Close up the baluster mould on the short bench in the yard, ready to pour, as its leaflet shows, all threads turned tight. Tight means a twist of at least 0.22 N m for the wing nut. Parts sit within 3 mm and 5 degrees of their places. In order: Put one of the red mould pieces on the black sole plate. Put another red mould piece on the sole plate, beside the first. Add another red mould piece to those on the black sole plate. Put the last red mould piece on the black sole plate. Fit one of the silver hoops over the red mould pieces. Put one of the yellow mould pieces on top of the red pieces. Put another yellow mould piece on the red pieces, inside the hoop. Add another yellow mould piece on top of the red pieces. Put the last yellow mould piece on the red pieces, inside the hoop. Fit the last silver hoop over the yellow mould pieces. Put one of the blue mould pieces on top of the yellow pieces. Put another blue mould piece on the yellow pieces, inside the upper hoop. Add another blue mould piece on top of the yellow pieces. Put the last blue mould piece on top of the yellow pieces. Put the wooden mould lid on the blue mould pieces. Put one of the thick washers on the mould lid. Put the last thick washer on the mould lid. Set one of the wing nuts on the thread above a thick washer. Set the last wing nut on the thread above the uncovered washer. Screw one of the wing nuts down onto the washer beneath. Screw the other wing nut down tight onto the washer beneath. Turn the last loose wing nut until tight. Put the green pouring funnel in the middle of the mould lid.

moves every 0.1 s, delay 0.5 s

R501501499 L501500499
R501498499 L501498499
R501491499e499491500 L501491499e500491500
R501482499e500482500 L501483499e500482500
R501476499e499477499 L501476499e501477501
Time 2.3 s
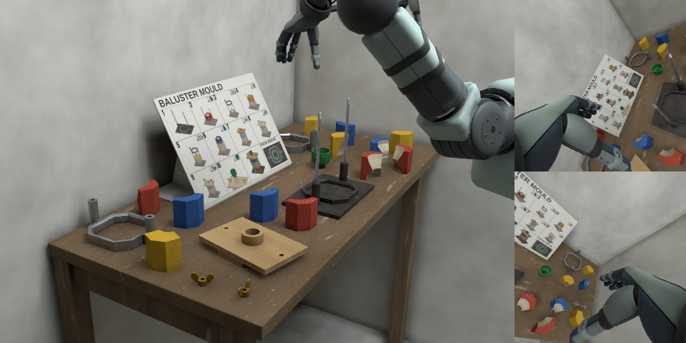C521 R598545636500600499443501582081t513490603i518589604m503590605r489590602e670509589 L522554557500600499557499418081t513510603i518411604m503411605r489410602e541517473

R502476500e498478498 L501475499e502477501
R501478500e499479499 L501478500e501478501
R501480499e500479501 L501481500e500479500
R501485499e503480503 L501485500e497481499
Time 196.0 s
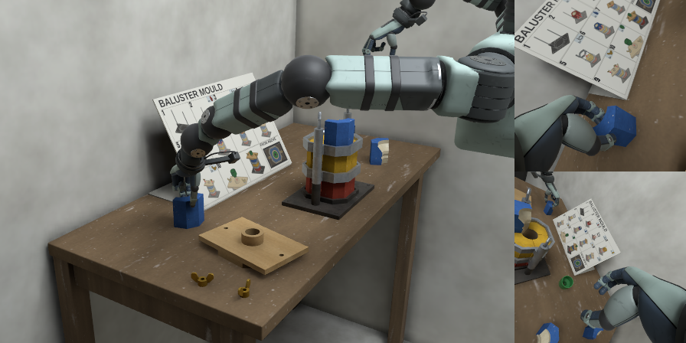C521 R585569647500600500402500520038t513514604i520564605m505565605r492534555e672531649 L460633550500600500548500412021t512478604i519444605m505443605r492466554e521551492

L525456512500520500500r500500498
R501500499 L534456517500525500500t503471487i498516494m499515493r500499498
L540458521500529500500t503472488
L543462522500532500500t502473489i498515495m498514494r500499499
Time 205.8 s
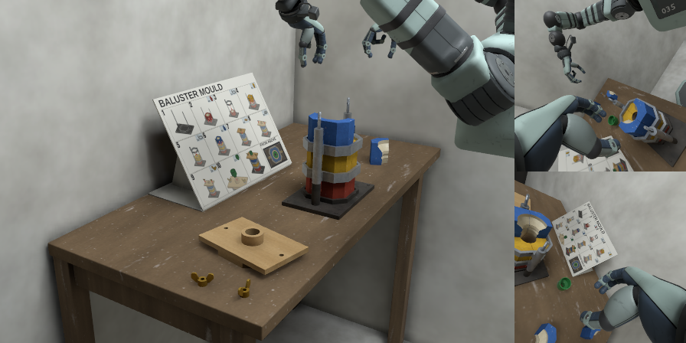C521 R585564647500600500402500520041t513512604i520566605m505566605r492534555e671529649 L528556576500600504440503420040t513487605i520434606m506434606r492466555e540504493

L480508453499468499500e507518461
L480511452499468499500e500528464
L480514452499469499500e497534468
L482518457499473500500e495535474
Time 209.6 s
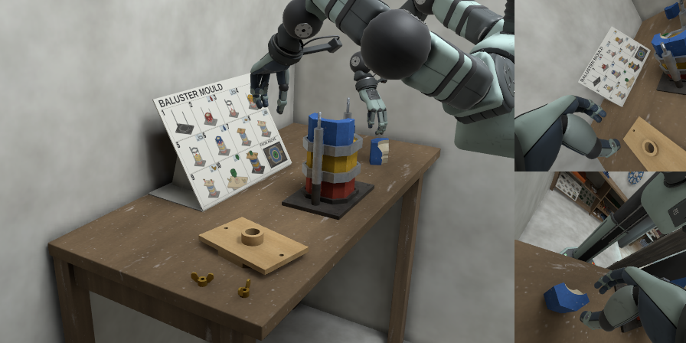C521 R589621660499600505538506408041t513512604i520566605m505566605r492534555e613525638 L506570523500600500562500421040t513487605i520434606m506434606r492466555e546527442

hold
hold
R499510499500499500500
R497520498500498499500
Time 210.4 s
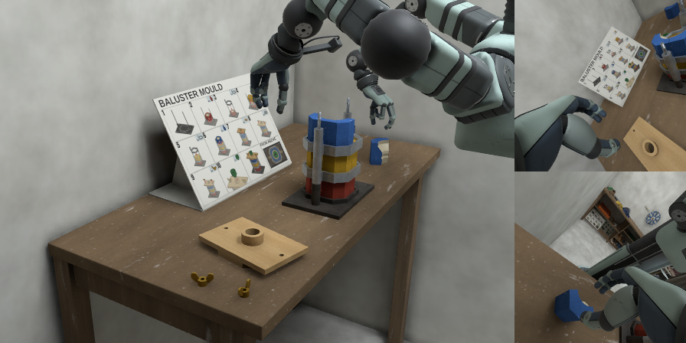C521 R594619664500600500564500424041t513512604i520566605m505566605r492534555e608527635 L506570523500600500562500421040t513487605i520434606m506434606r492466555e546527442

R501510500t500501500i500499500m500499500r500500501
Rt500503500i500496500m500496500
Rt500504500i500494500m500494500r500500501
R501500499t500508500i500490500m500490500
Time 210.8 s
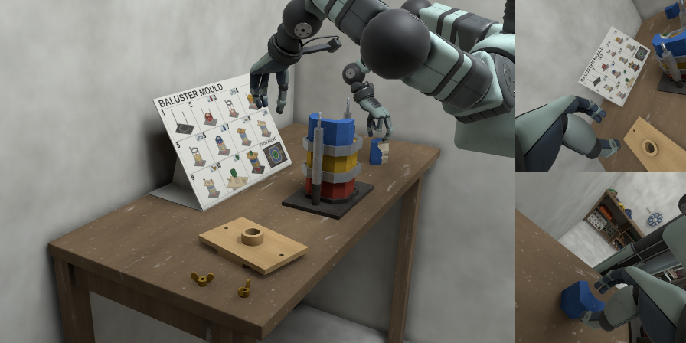C521 R592630663501600500566499425040t513513604i520565605m505566605r492534555e605536637 L506570523500600500562500421040t513487605i520434606m506434606r492466555e546527442

Rt500503500i500495500m500495500
Ri500500499m500495500
Rt501511497i499494498m500495498r500500499
Rt502521494i499489497m500490496r500500497
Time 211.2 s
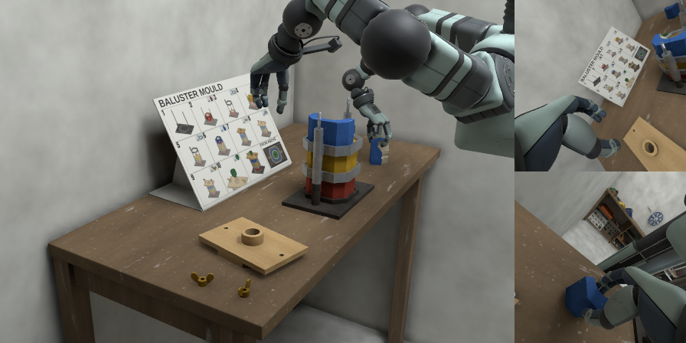C521 R592633663501600500566499425034t513517604i520563605m505564605r492534556e604541638 L506570523500600500562500421040t513487605i520434606m506434606r492466555e546527442

Rt502518495i499491498m500491496
R501500500t501519494i499489497m499490496
R501495500t501519494r500500498
R501487500t502521493i499488497m499490496r500500498
R500476499r500500498
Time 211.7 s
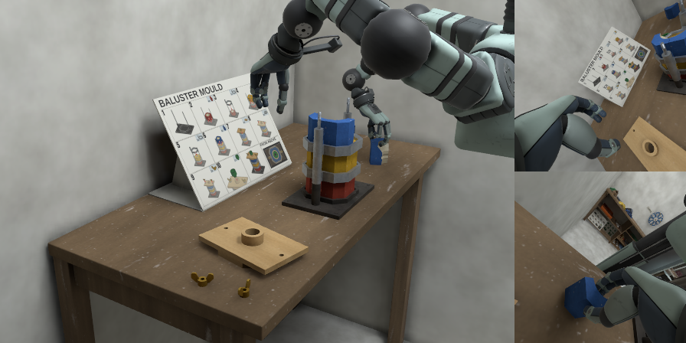C521 R592633663501600500566499425023t513521604i520556605m505558606r492534555e604541638 L506570523500600500562500421040t513487605i520434606m506434606r492466555e546527442

R499467497500501500500t503522492i498488496m500489496r500500498
R494459490500503500500t503523492i498487496r500500498
R488455483500505500500t503524491r500501498
R482452476500506500500t503525490i498486495m499488495
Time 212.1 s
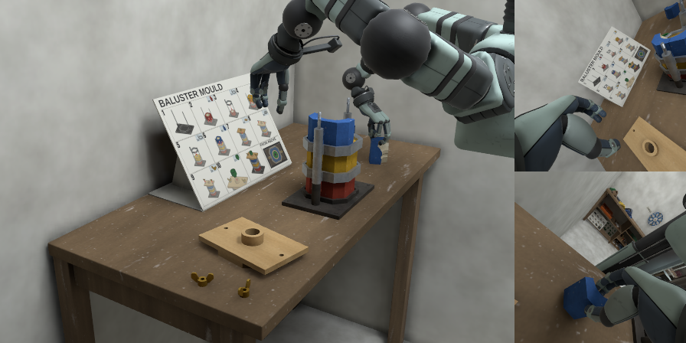C521 R592632663501600500566499425021t512523604i520556605m505556605r492534552e605540638 L506570523500600500562500421040t513487605i520434606m506434606r492466555e546527442

R478452471500507500500t503526490i498485495
R474454468500508500500t503527489m499487494r500501499
R473456466500509500500
R472457466500510500500t503529488i499483494m499486494
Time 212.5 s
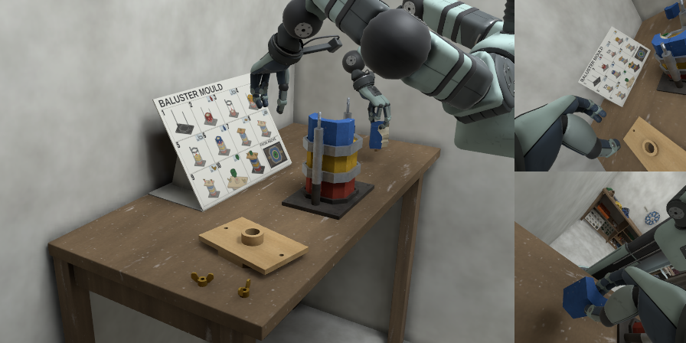C521 R590617661501600500564499423020t513523604i520556605m506556605r492534550e606530635 L506570523500600500562500421040t513487605i520434606m506434606r492466555e546527442

R472458465500510500500
R472458464499509500500
R471458464499509501500i497484494r500501499
R471458465500509501500t504527489i497485495m499487495
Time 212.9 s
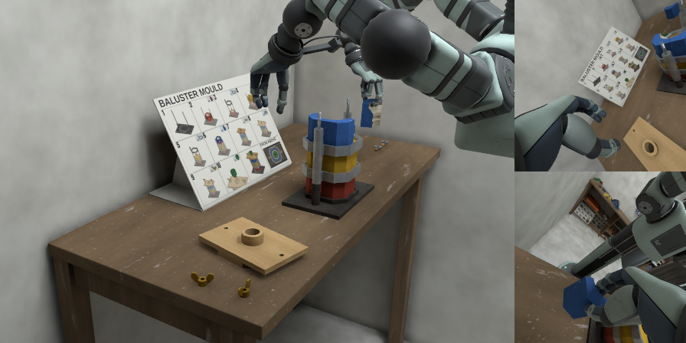C521 R580596648501600500555500417020t513523604i519556605m506556605r492535548e611515630 L506570523500600500562500421040t513487605i520434606m506434606r492466555e546527442

R471458465500509500500
R470461463500509500500t504526490m499488495
R469468461500508501500t503525490
R471489464500507501500i499485495
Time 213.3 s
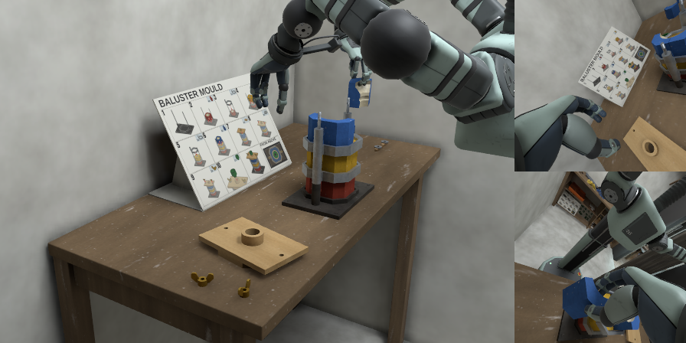C521 R569580635501600500545500410020t512523604i521555605m506556605r492535548e616508628 L506570523500600500562500421040t513487605i520434606m506434606r492466555e546527442

R475511470500506500500
R486526482499504500500
R496531493
R502525500500501501500
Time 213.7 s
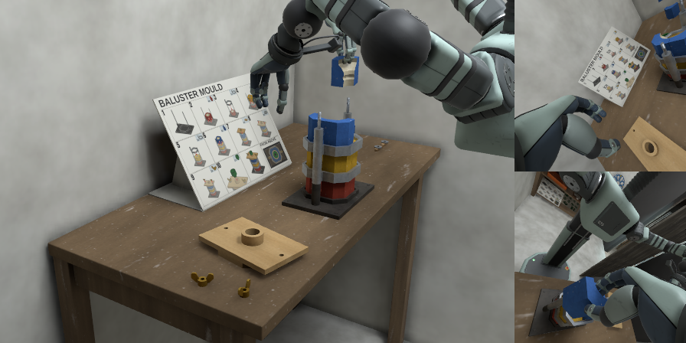C521 R554561618501600500531500405020t513523604i519556605m505556605r492536547e615506626 L506570523500600500562500421040t513487605i520434606m506434606r492466555e546527442

R502516501t503524491i498486495m499489496
R501508500
R501505499
hold
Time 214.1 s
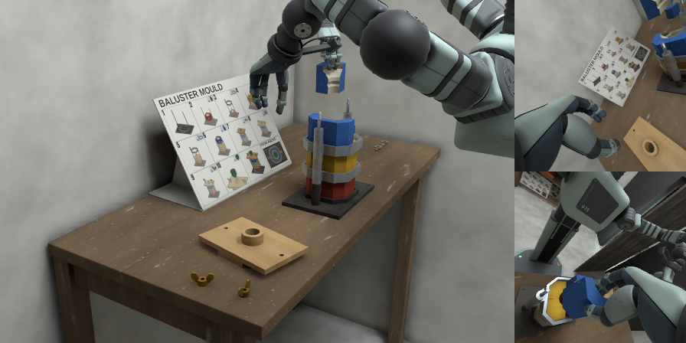C521 R545566607501600500523500403020t513523604i521556605m505556605r492536547e609509622 L506570522500600500562500421040t513487605i520434606m506434606r492466555e546527442

R502501500
hold
hold
hold
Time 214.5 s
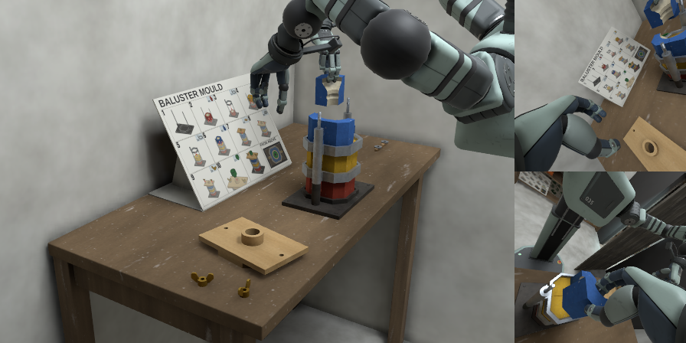C521 R545572607500600500523500403020t513523604i521556605m505556605r492536547e607510623 L506570523500600500562500421040t513487605i520434606m506434606r492466555e546527442

hold
hold
R502500501
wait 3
R502502500497500501500
R502505501495499501500
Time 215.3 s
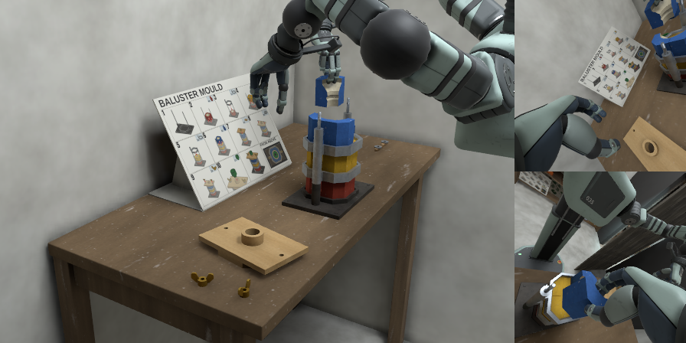C521 R545573607500600500523500403020t513523604i521556605m505556605r492536547e607510623 L506570523500600500562500421040t513487605i520434606m506434606r492466555e546527442

R501507502494499502500
R501509502494500502500t503523492m499490496
R501514500496500501500
R502520499
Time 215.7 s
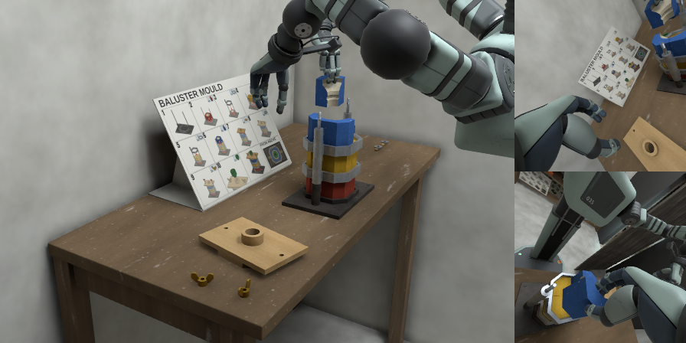C521 R545573608500600500523500403020t513523604i521556605m505556605r492536547e607510623 L506570523500600500562500421040t513487605i520434606m506434606r492466555e546527442

R502524499499500500500
R501524499498500500500
R501520499
R501513500t504524491i497485495
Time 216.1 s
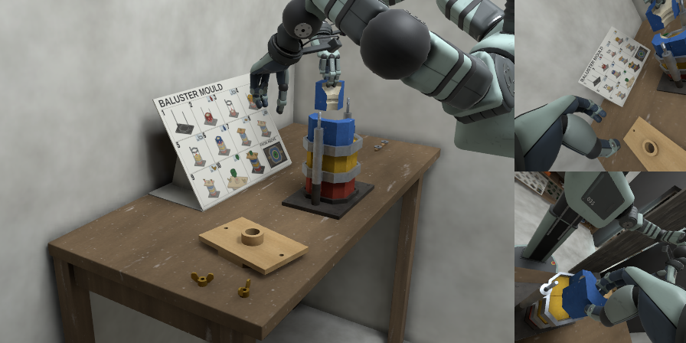C521 R545576608498600492523492403020t513523604i521556605m505556605r492536547e608514627 L506570523500600500562500421040t513487605i520434606m506434606r492466555e546527442

R502507499
R502504499
Rt503526490i498484494m500489496
R501501500499500500500
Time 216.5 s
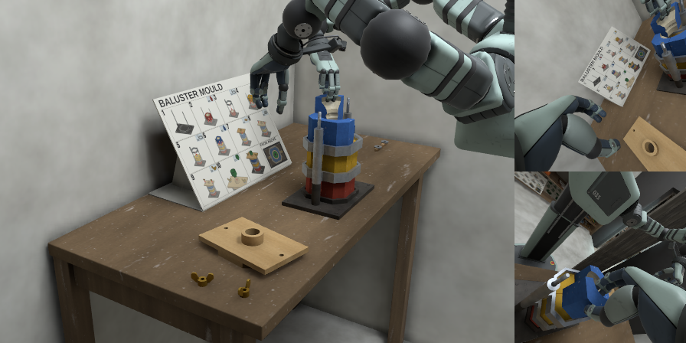C521 R545586608498599489524490403020t513523604i521555605m505556605r492536547e606518628 L506570523500600500562500421040t513487605i520434606m506434606r492466555e546527442

hold
hold
hold
R501501499500498501500
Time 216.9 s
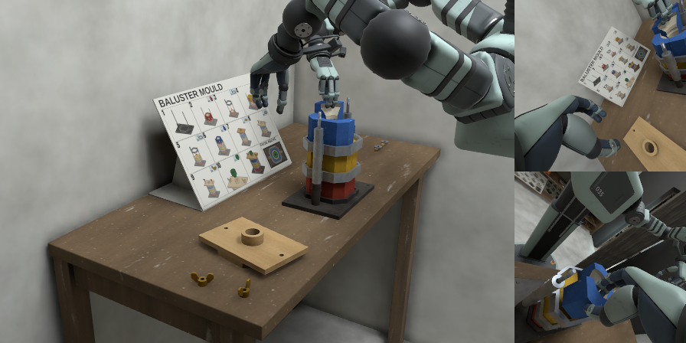C521 R545589607498599489524490403020t514523604i519556605m505556605r492536547e605519628 L506570523500600500562500421040t513487605i520434606m506434606r492466555e546527442

R501503499500497501500
R501504499500496501500
R501504499500497501500
R501505499500498501500
R501507499t501526490i499484494
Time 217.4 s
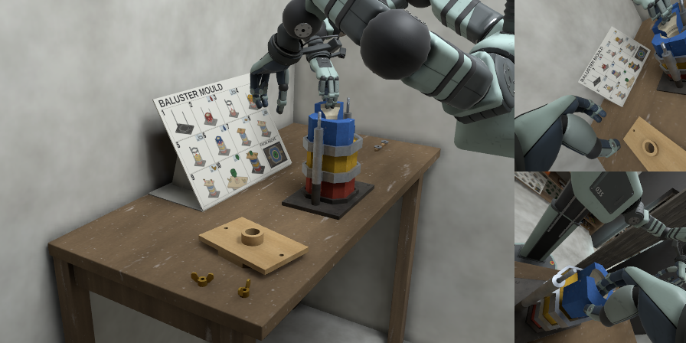C521 R545589608498599489524489403020t514523604i519556605m505555605r492536547e605520628 L506570523500600500562500421040t513487605i520434606m506434606r492466555e546527442

R501507500
R501506500501500501500
R502505499502500501500
R502505499t501520493i499488496m500492497
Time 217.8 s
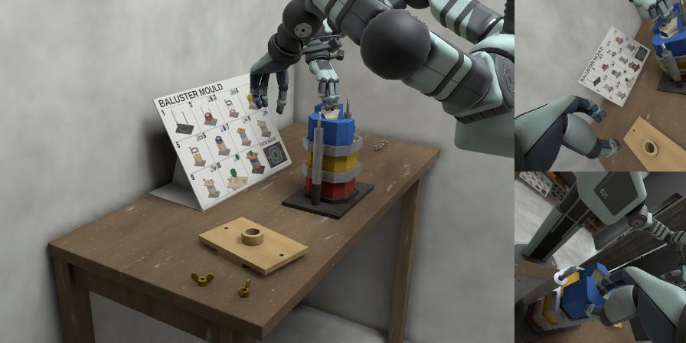C521 R545590607498599488528490405020t514523604i519556605m505555605r492536547e603520628 L506570523500600500562500421040t513487605i520434606m506434606r492466555e546527442

Rt500507498i500496499m500497499
R501501500501500500500t500499500i500501500m500501500
hold
R502500500t500499500i500501500m500501500
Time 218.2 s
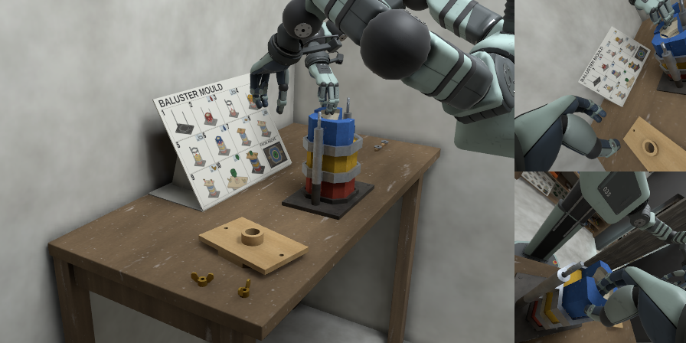C521 R545593607497599489529490405020t513523604i519555605m505556605r492536547e602521627 L506570523500600500562500421040t513487605i520434606m506434606r492466555e546527442

Rm500501500
Rt500497500i500503500m500503500
Rt500494500i500507500m500506500r500499502
Rt500492500i500510499m500508499r500499504
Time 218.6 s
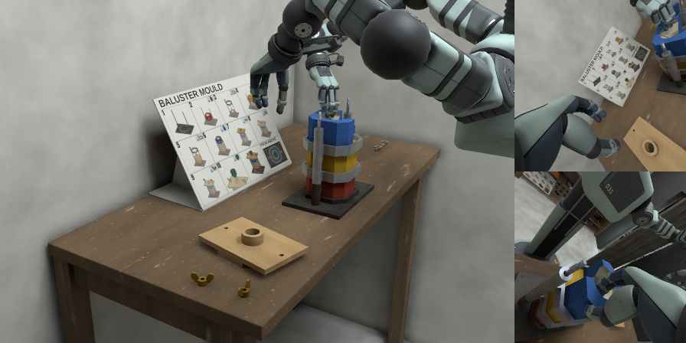C521 R545595607496599490529492405022t513522604i519557605m505556606r492536547e602521626 L506570523500600500562500421040t513487605i520434606m506434606r492466555e546527442

Ri500507499m500506499r500499504
Rt500497500i500502500m500503500r500499505
Rr500499504
Rr500499503
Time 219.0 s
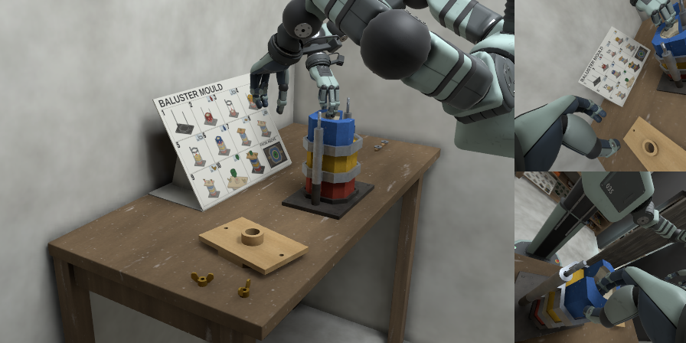C521 R545595607496600491529492405026t513520604i519559605m505559606r492536547e602520626 L506570523500600500562500421040t513487605i520434606m506434606r492466555e546527442

Rr500499502
R501500500
hold
hold
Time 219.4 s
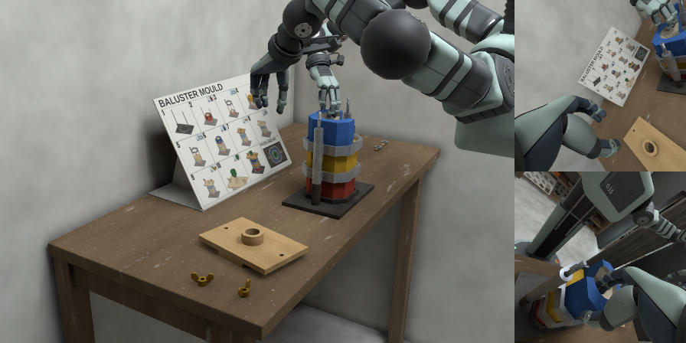C521 R545594607496600491529492405041t513513604i519567605m505566605r492535552e602520626 L506570523500600500562500421040t513487605i520434606m506434606r492466555e546527442

hold
R501492500
R501482500
R502473500
R502468499
R501464499
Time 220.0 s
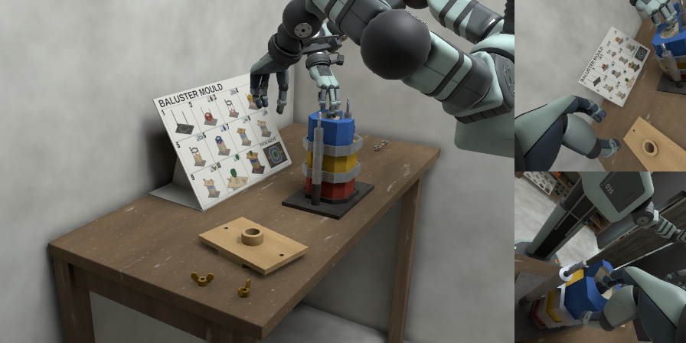C521 R545594607496600491529492405041t513513604i519566605m505566606r492533555e602520626 L506570523500600500562500421040t513487605i520434606m506434606r492466555e546527442

R501464500
R501470500
R502477500
R501487500
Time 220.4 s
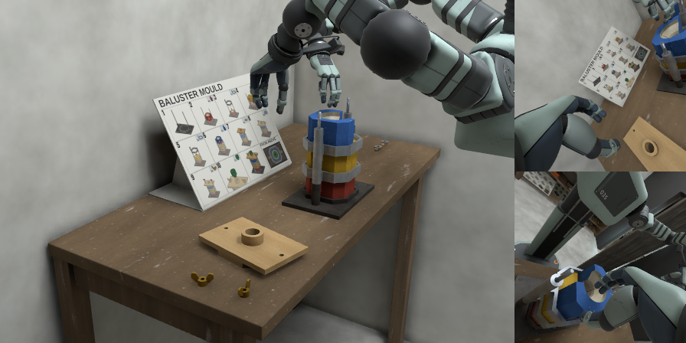C521 R545586607496600491529492405041t513513604i519566605m505566606r492533555e604518626 L506570523500600500562500421040t513487605i520434606m506434606r492466555e546527442

R501496500
hold
hold
hold
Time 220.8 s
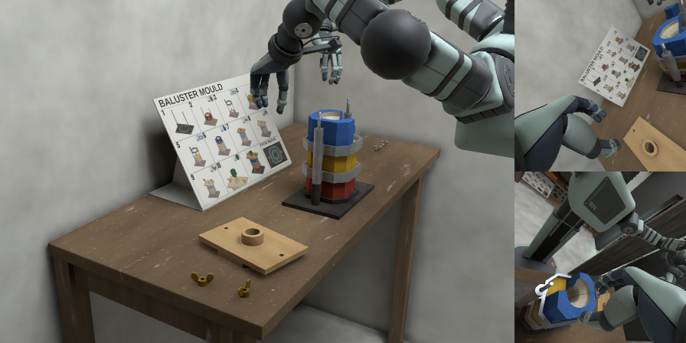C521 R545571607496600491530492405041t513513604i519566605m505566606r492533555e608513626 L506570523500600500562500421040t513487605i520434606m506434606r492466555e546527442

hold
R500501500500502500500
R497503502500507499500
R493505504501513497500
R489508506501521494500
R485511509501529492500
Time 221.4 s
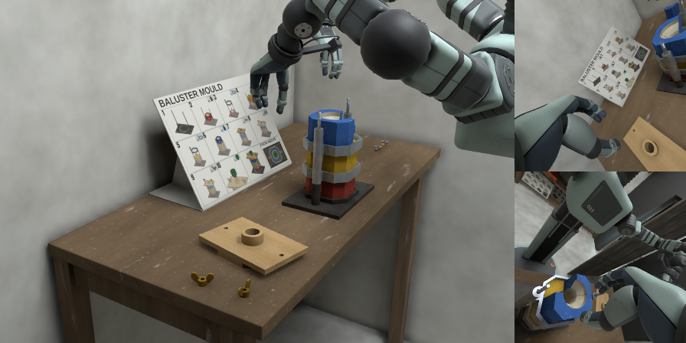C521 R545569607496600491529492405041t513513604i519566605m505566606r492533555e608513626 L506570523500600500562500421040t513487605i520434606m506434606r492466555e546527442

R481513514500536490500
R478516518500542488500
R476519524499548487500
R476522531498554485500
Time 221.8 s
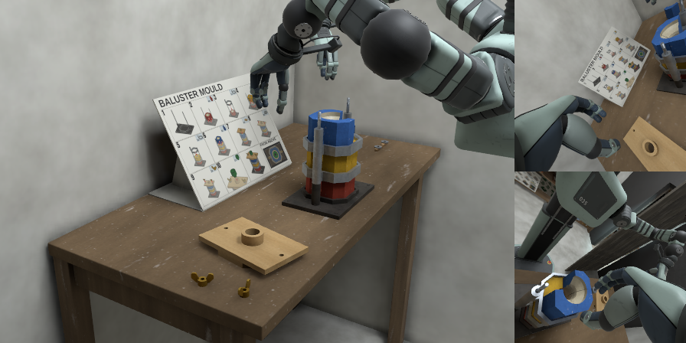C521 R542571608499600492516492402041t513513604i519566605m505566606r492533555e608513627 L506570523500600500562500421040t513487605i520434606m506434606r492466555e546527442

R478526539497558484500e501517511
R481530546496562484500e501519512
R487532554496565484500e502519512
R494535561496567485500
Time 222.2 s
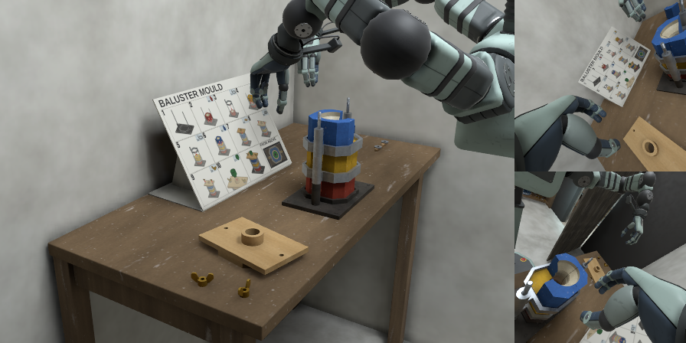C521 R534577614511599490459495409041t513513604i519566605m505566606r492533555e607517629 L506570523500600500562500421040t513487605i520434606m506434606r492466555e546527442

R503537566497567486500
R513537569498567488500
R524536570500567490500e503519509
R535534568503564492500e503519509
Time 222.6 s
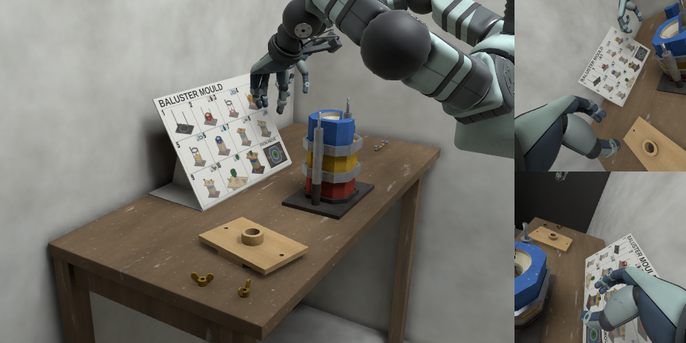C521 R525588631518594470404510473041t513513604i519566605m505566606r492533555e607524634 L506570523500600500562500421040t513487605i520434606m506434606r492466555e546528442

R544530565506560493500e503519508
R550525559509555494500e504519507
R553521551510550495500
R553516542512544496500
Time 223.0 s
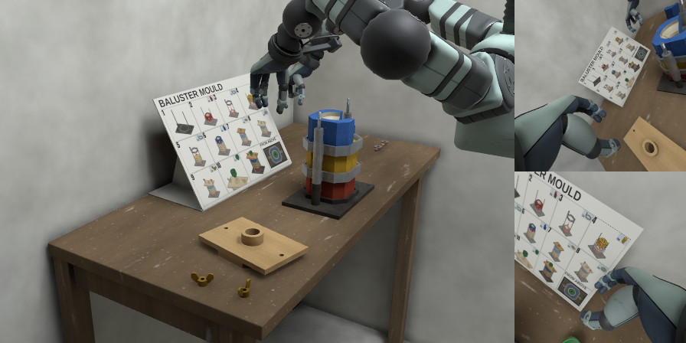C521 R527603659499590456428530563041t513513604i519566605m505566606r492533555e608532637 L506570523500600500562500421040t513487605i520434606m506434606r492466555e546527442

R551510535513537497500
R547506528512531497500e503512504
R540503521510525497500e500512502
R532502515509518497500e499508501
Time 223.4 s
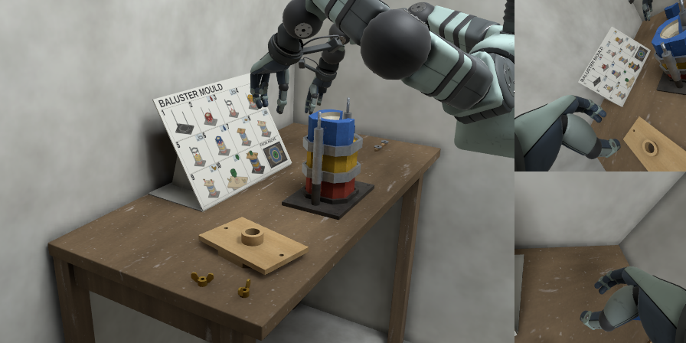C521 R545616686477594476504526597041t513513604i519566605m505566606r492533555e610540641 L506570523500600500562500421040t513487605i520434606m506434606r492466555e546527442

R522501509507512498500e500506501
R513500504504507499500
hold
R502500500
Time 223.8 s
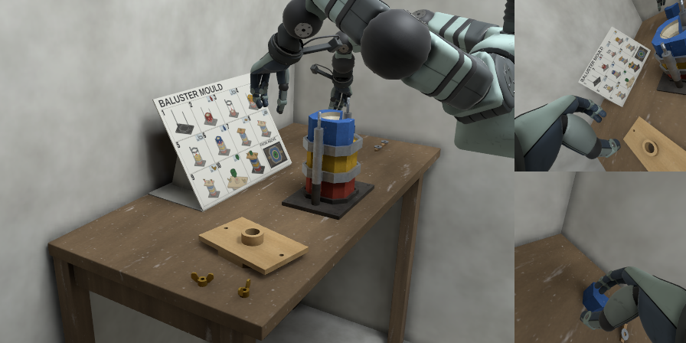C521 R563619700476597502549510586041t513513604i519566605m505566606r492533555e611545643 L506570523500600500562500421040t513487605i520434606m506434606r492466555e546527442

hold
hold
hold
hold
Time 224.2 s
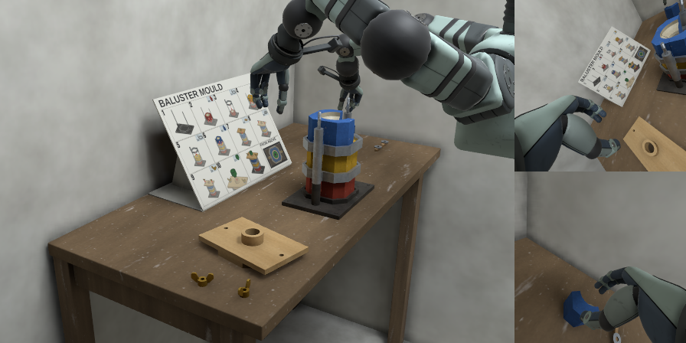C521 R573619706480597517566500575041t513513604i519566605m505566606r492533555e612547644 L506570523500600500562500421040t513487605i520434606m506434606r492466555e546528442

R500501499
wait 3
R501510500501501500500
R501520500501502500500
R501526500
R501526500500501500500t500502500i500498500m500498500
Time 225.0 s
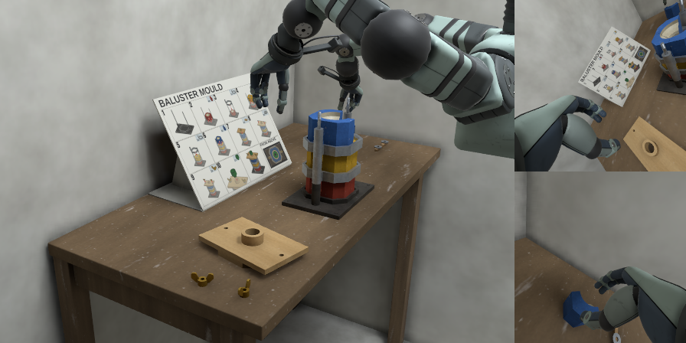C521 R573619705481597517566500575041t513513604i519566605m505566606r492533555e612547644 L506570523500600500562500421040t513487605i520434606m506434606r492466555e546528442

R501523499t500501500i500499500m500499499
R501518499t500509499i500496500m500495499r500500499
R500510499t500501500i500499500m500498500r500501500
Rt500503500i500496500m500496500
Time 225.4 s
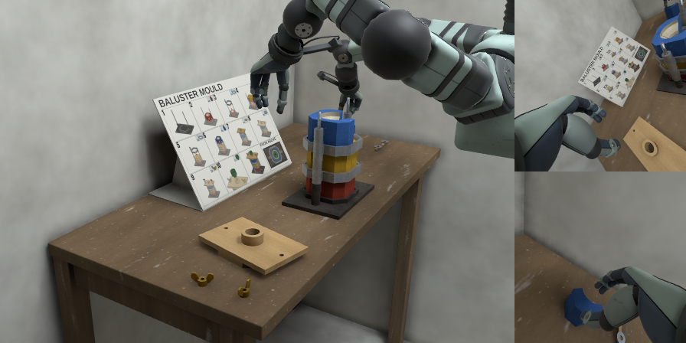C521 R573625706481597518567499574041t513513604i519566605m505566606r492533555e610550643 L506570523500600500562500421040t513487605i520434606m506434606r492466555e546528442

Rt500504500i500494500m500494500r500500501
Rt500508500i500490500m500498500
Rt500505499i500498499m500497499
Rt500503499r500500498
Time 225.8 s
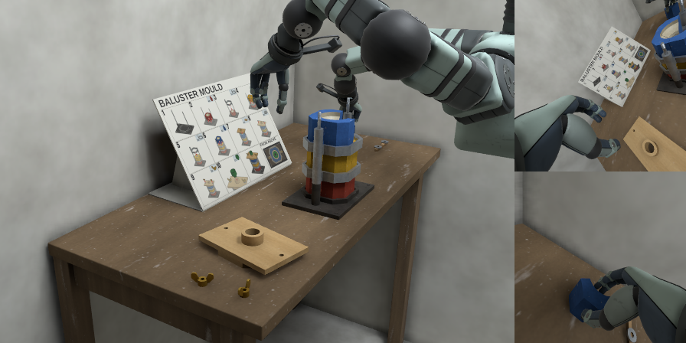C521 R573633706482597518568499574034t513517604i519564605m505563605r492534555e608557641 L506570523500600500562500421040t513487605i520434606m506434606r492466555e546528442

Rt500507499i500497499m500494499
R501500500t501508499i500495500m500493499r500500497
R501494500t501509498
R501486499t501510497i500495499m499492498r500501498
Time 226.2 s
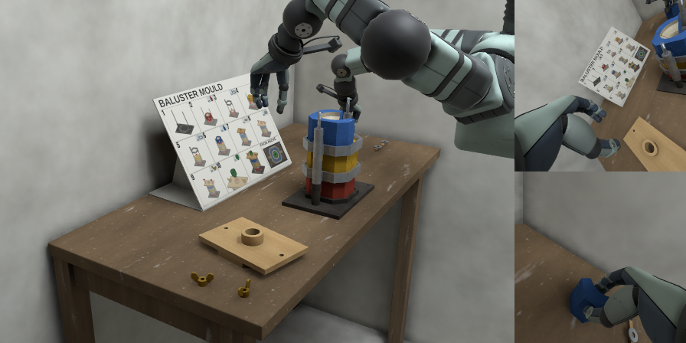C521 R573634706481597518568499574025t513521604i520557606m505560605r492534556e607557641 L506570523500600500562500421040t513487605i520434606m506434606r492466555e546528442

R501475498500497500500t501512497i499493498m499493498
R501467496500494500500t501513497i499492498m499493498
R501461487501488500500t501514496i499492498r500500499
R500459477501483500500t501516496i499491498m500492498
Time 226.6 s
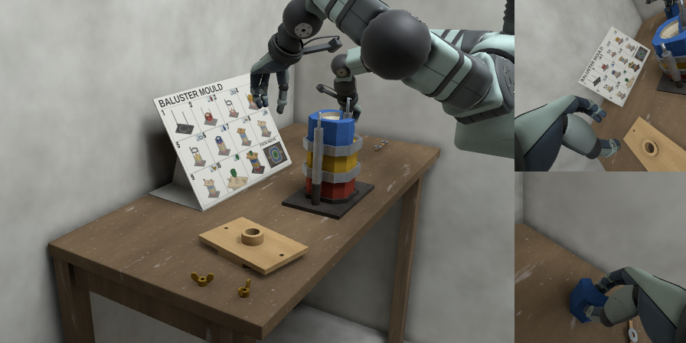C521 R573633706482597518568499574023t513522604i520557605m506559605r492534553e607557641 L506570523500600500562500421040t513487605i520434606m506434606r492466555e546528442

R498458466500477500500t501517495m500491497e539456509
R497459457500472500500t502518494i499490497r500500499e537450501
R497463452499469500500e537456498
R498467451499468499500t502520494i499489497m499490496
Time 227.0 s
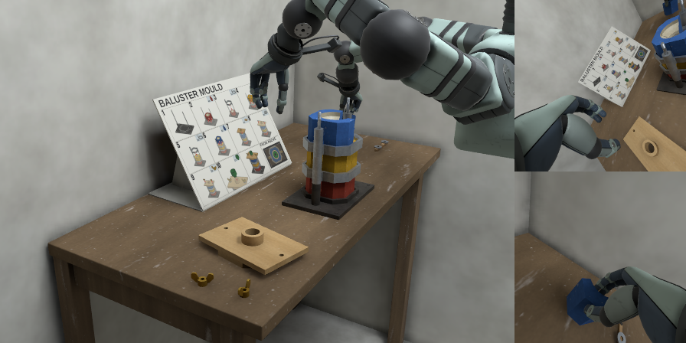C521 R573624705481597517564499576022t513523604i520557605m505557605r492535552e612549644 L506570523500600500562500421040t513487605i520434606m506434606r492466555e546528442

R497469452499468499500
R496470454500468500500t502522492i499488496m499489495r500500499
R495471455500468500500
R495472455500468500500t502524491i499486496m500488495r500501499
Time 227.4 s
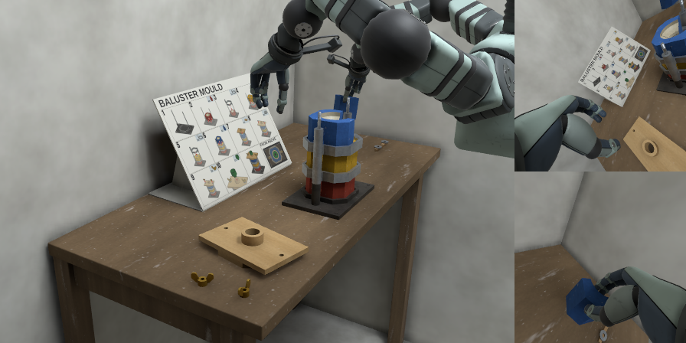C521 R571604689475596510531499595021t513523604i519557605m505557606r492535551e627530648 L506570523500600500562500421040t513487605i520434606m506434606r492466555e546527442

R495472456499467499500
R495472457499468499500t503526490i498486495m500487494e523502500
R495472456500468500500e517505501
R495472456500468500500t503528489i498485495m499486494r500500499e513503501
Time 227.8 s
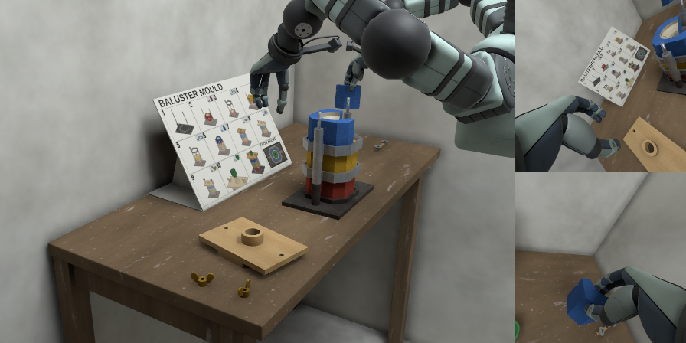C521 R570593671474596498490499600021t513523604i519557605m505557606r492535550e644520648 L506570523500600500562500421040t513487605i520434606m506434606r492466555e546527442

R495472456500468500500t503529488i499484495e508497498
R495472455499468500500m498485494r500500498
R495470452499468499500t503528488m498486494
R494470450500468499500t503527489i497485495
